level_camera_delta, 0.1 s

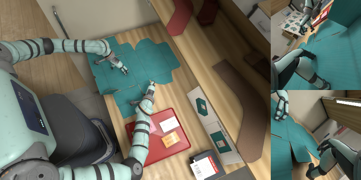R 111 878 384, 17 89 42, 34 -46 82, 30, tips 13 10 91, 13 68 92, 5 36 63. L -87 899 522, 2 100 0, -92 2 39, 81, tips 13 9 103, 18 -89 104, 4 -89 105. Base. Camera 912, 2 92 40, 100 -2 0

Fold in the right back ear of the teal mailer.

R504518508509498496501t500500500i500501500m500500500 L497511500500500503490t500497500m499507503 B500500500
